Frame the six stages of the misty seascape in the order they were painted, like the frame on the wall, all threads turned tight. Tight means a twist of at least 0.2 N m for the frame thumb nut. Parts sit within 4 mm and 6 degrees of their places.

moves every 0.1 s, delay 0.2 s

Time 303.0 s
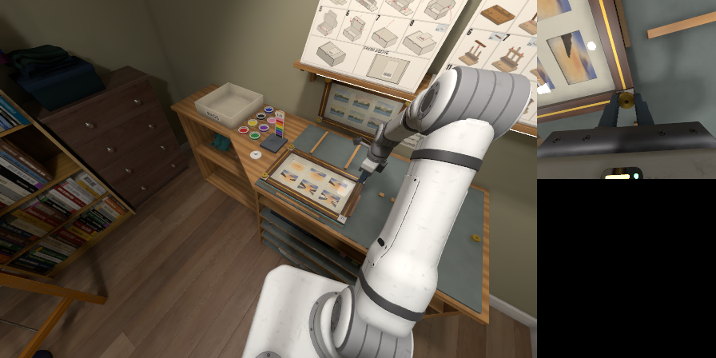C551 R600661378500600499577500564024e573540316

R500500500500554499500
R500500500500534500500
R500500500500512500500
hold
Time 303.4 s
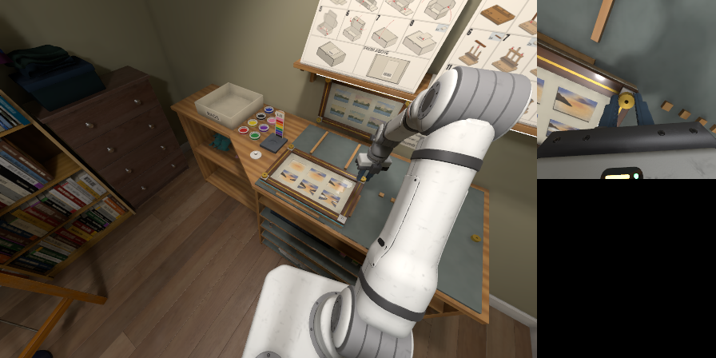C551 R600661378500600499599500488024e573540316

hold
R500500500500500500510
R500500500500500500507
hold
hold
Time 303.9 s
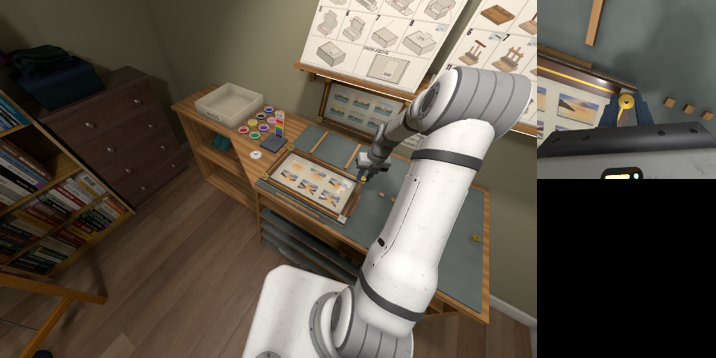C551 R600662378500600499599500484026e573540316

R500500500500496500500
R500500500500478500500
R500500500500458500500
R500499500500448500500
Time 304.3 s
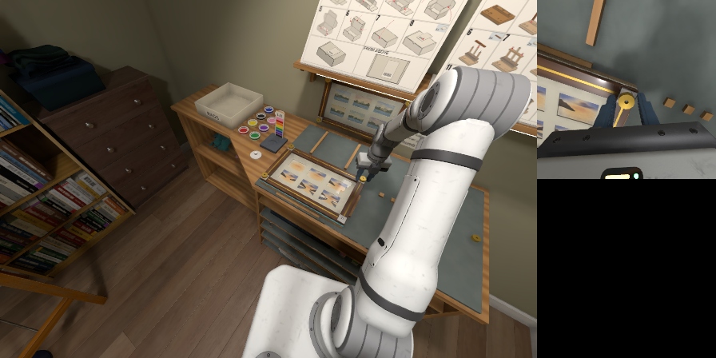C551 R600662379500600499599500486034e573540316

R500499499500446500500
R500500499500446500500
R500500500500446500500
R500500500500446500500
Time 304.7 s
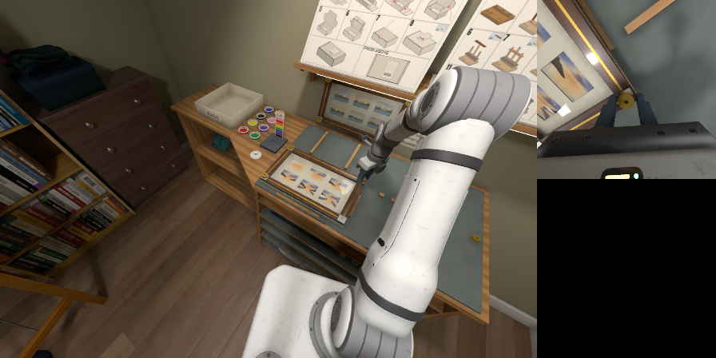C551 R600661378501600499584500554031e573540316

R500500500500447500500
R500499500500447500500
R500499500499446500500
R500500500499446500500
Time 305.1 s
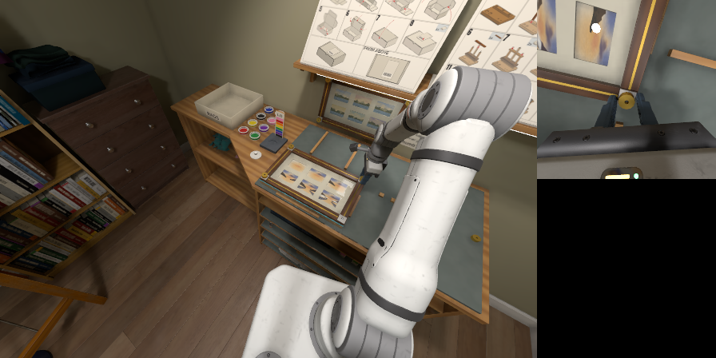C551 R600662378501600500518500598031e573540316

R500500500500446501500
R500500500500446501500
R500500499500447500500
R500500500500447500500
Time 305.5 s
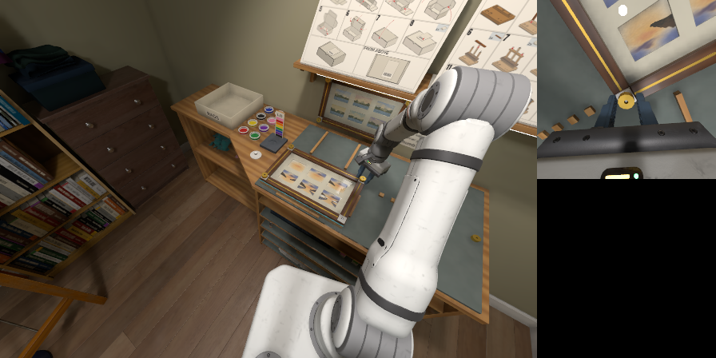C551 R600662379500600500441501581031e573540316

R500499500500446500500
R500500500500446500500
R500500500500450500484
R500500500500469500500
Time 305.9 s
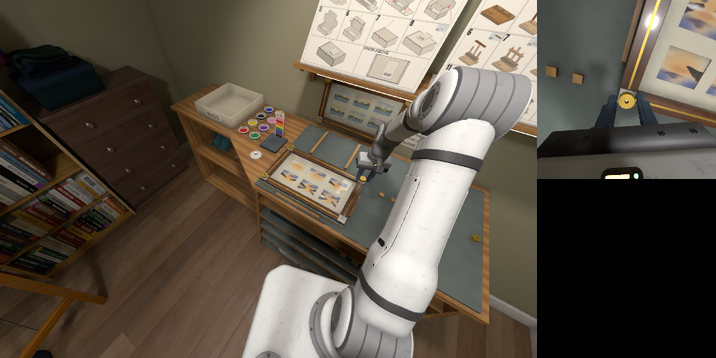C551 R600662379500600500401500513031e573540316

R500500499500489500500
hold
hold
hold
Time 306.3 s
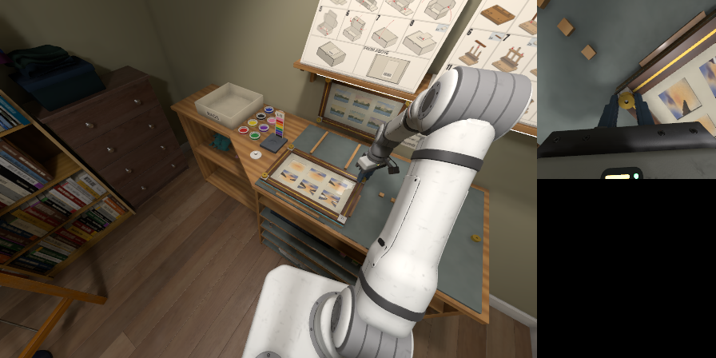C551 R600662378500600500406500465025e574540316

R500499500500504500500
R500499500500522500500
R500500500500540500500
R500500500500549500500
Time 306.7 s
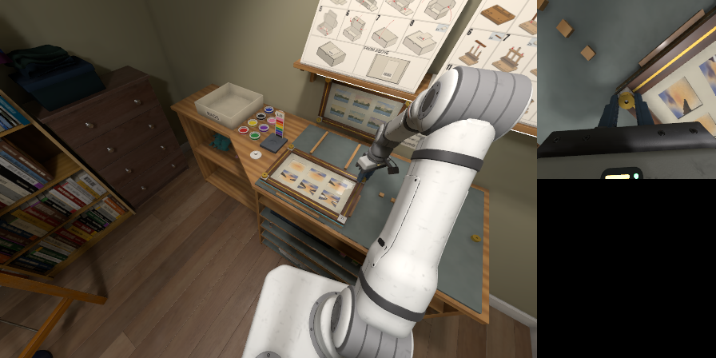C551 R600662378500600500404500471024e573540316

R500500500500551500500
R500500500500551500500
R500500500500551500500
R500500500500551500500
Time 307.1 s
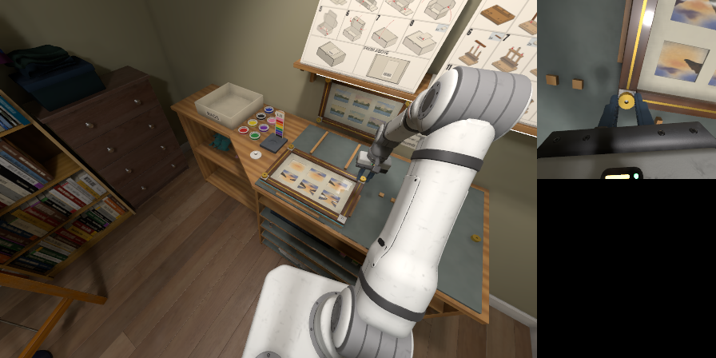C551 R600662379500600500410500543024e573540316

R500499500500551500500
R500499500500551500500
R500500500500551500500
R500499500500551500500
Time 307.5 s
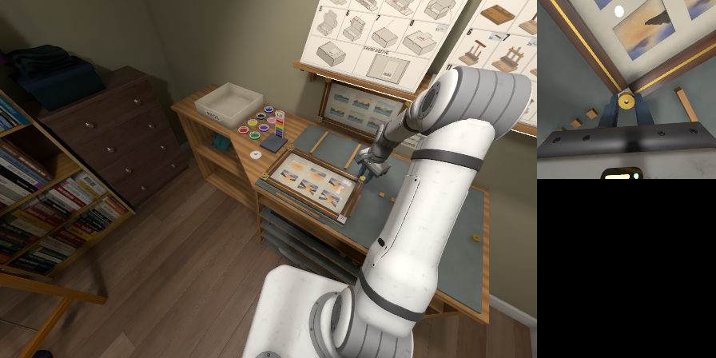C551 R600662378500600500465500594024e573540316

R500499500500551500500
R500499500500551500500
R500499500500549500500
R500499500500540500500
